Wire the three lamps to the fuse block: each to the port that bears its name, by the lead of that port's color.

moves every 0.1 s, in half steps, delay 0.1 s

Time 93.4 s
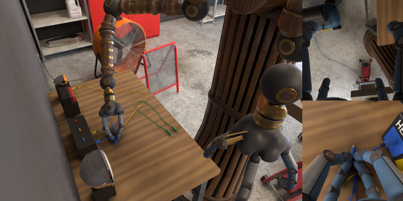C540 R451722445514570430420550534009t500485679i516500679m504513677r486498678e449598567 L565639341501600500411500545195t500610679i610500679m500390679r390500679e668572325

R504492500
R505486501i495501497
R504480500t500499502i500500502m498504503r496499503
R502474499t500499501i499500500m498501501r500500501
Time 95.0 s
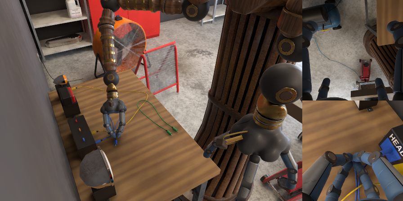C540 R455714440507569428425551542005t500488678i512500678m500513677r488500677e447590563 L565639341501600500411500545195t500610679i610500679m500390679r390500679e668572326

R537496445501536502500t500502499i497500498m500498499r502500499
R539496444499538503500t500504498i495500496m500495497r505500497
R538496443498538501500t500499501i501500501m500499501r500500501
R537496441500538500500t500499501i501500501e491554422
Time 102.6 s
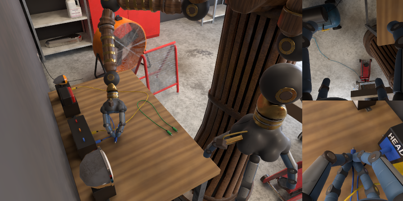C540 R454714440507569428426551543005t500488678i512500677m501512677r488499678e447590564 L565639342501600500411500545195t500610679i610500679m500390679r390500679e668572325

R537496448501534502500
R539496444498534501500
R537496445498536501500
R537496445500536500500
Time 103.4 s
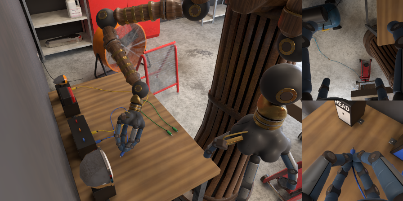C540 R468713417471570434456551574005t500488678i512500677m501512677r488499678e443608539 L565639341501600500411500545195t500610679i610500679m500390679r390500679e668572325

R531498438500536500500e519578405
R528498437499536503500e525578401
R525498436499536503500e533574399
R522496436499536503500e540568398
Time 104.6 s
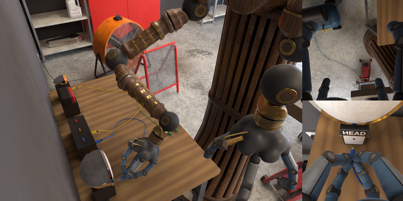C540 R474712385439570463505550586005t500488678i512500677m501512677r488499678e457638494 L565639341501600500411500545195t500610679i610500679m500390679r390500679e668572325

hold
R490498494497502506500
R478498490494506510500
R478498490495504508500
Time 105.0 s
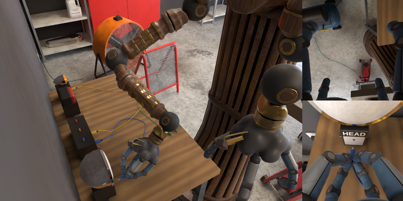C540 R473712384437568462505552586005t500488678i512500677m501512677r488499678e458638493 L565639341501600500411500545195t500610679i610500679m500390679r390500679e668572325

R484498493
R489498497
R492498498
R492498498
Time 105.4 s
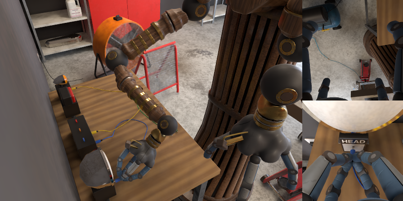C540 R469712382435565462504553584005t500488678i512500677m501512677r488499678e458638492 L565639341501600500411500545195t500610679i610500679m500390679r390500679e668572325

R493498500
hold
R496498500
hold
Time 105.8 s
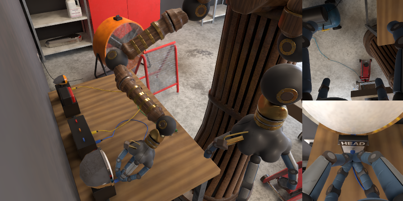C540 R468712382435566462504553585005t500488677i512500677m501512677r488499678e458637492 L565639341500600500411500545195t500610679i610500679m500390679r390500679e668572325

Ri495500497
hold
hold
hold
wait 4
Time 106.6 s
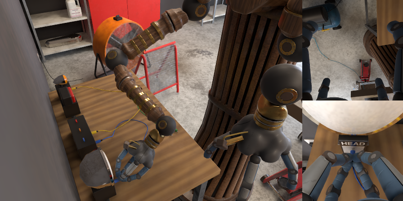C540 R468712382435566462504553585005t500488677i511500677m501513677r488499678e458637492 L565639341501600500411500545195t500610679i610500679m500390679r390500679e668572325

hold
R495494499
R489492497
R485492497
R482494497
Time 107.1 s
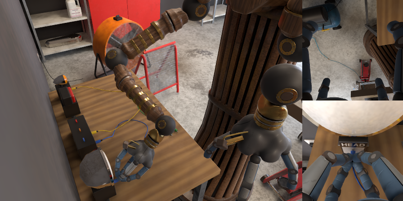C540 R467712381435566462504553585006t500488677i511500677m500513678r487500678e457637492 L565639341500600500411500545195t500610679i610500679m500390679r390500679e668572325

R478496494t500502499i496500498m500494497r506500497
R475496494
R475496494t500502499
R473496493
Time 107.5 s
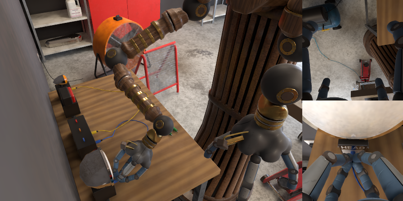C540 R465711381436567462505553585006t500489677i511501677m499515678r486501679e457636492 L566639341500600500411500545195t500610679i610500679m500390679r390500679e668572325

R473498493r508499496
R475500494
R489504497t500499500i500499500m502494498r506499497
R501506502
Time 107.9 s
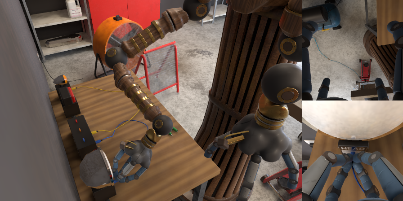C540 R465711380436567462505552585007t500489677i511501677m498516679r484501679e457636492 L566639341500600500411500545195t500610679i610500679m500390679r390500679e668572325

R508506505
R511502507m500496498r504500498
R511500507t500499500i501500500m499499499r501501499
R511498507t500495501i505500501m499504500r496501500
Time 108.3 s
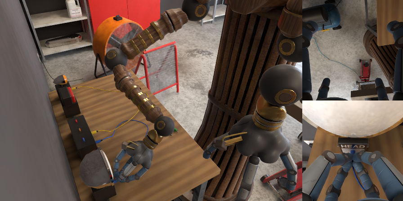C540 R466712381435566462505553585006t500488677i512500677m501513678r487499678e457637492 L565639341501600500411500545195t500610679i610500679m500390679r390500679e667572325

R509494507t500492501i508500501m499508501r492501501
R509492507t500493501
R511486507m500506501
R516482511i502500501m500502501
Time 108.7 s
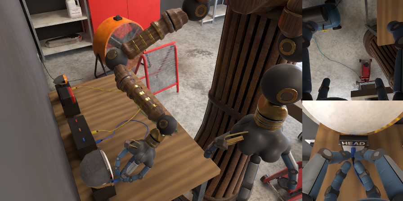C540 R469711382435565462504553584020t500480678i520500678m500520678r480500678e457637492 L565639341500600500411500545195t500610679i610500679m500390679r390500679e668572325

R526484517
R530490519
R520494514
R509498507
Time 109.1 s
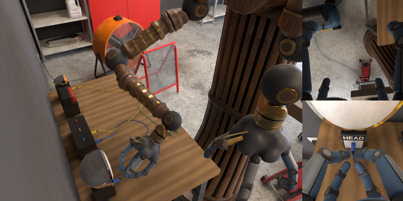C540 R474708385435565462504554584022t500479679i521500679m500521679r479500679e457637492 L565639341501600500411500545195t500610679i610500679m500390679r390500679e668572325

hold
hold
R499498503
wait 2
R500496504
hold
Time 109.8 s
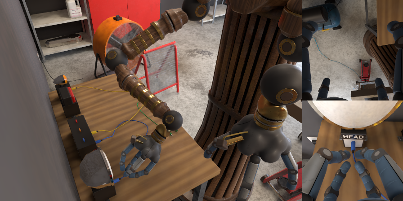C540 R474708385435565462504553584022t500479679i521500679m500521679r479500679e458637492 L565639341501600500411500545195t500610679i610500679m500390679r390500679e668572325

R499498503
hold
hold
R505484516498494504500
R510472529497486506500
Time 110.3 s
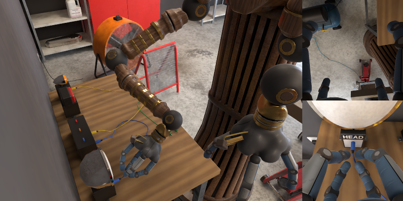C540 R474708385435565462504553584022t500479679i521500679m500521679r479500679e458637492 L565639341501600500411500545195t500610679i610500679m500390679r390500679e668572325

R512470544493478509500e474476550
R516478555492470510500
R520484565490466511500
R521488567490464511500
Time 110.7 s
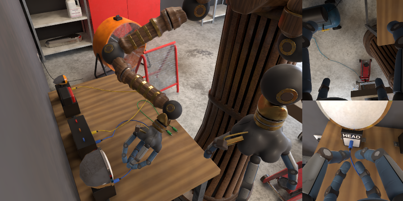C540 R477703393438559449488557581022t500479679i521500679m500521679r479500679e452632502 L565639341500600500411500545195t500610679i610500679m500390679r390500679e668572325

R521492567492464510500
R522494568492464507500
R522496568493464504500
R520498569493462504500
